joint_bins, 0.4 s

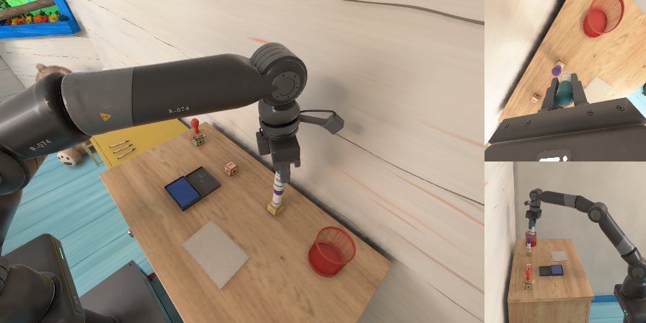R joints 21 36 -9 52 3 82 10, 688 -318 204, 14 -11 -98, -62 -78 0, 24. Camera 413 -493 569, 46 52 -73, 74 -67 -1

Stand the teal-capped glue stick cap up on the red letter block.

107 110 141 156 123 117 107 44
